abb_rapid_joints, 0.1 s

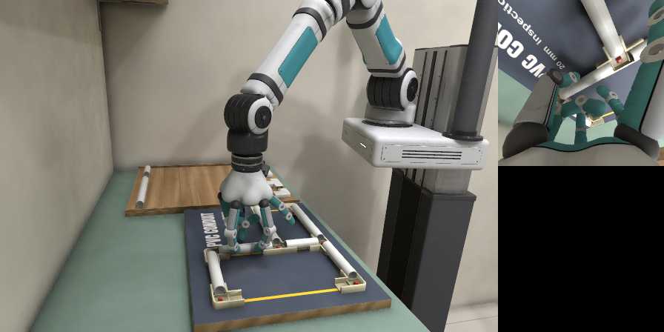R joints -45 44 91 0 44 -58, 478 415 50, 1 0 -100, -23 97 0, 44, tips 0 -16 147, 111 -36 130, 22 30 147, -22 30 146, 20 6 93. Torso joints 728. Base. Camera 468 1034 387, 1 -96 -28, -100 -1 3
MoveAbsJ [-44.8,43.8,91.5,-0.3,44.3,-58.4], vmax, fine, tool0;
g_MoveTo 44.2;
Set_thumb [0.0,-16.3,146.7];
Set_index [110.6,-36.2,129.8];
Set_middle [21.9,29.8,146.9];
Set_ring [-22.1,29.7,146.1];
Set_little [19.7,6.4,93.1];
Set_torso [727.8];
Set_base [0.0,0.0,0.0];

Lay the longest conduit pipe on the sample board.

MoveAbsJ [-42.6,41.4,91.8,-0.2,46.5,-56.2], vmax, fine, tool0;
g_MoveTo 43.9;
Set_thumb [0.0,-16.2,146.7];
Set_index [111.6,-36.5,128.9];
Set_middle [22.0,30.1,146.8];
Set_ring [-22.2,30.0,146.3];
Set_little [19.6,6.4,93.2];
Set_base [0.0,0.1,0.0];
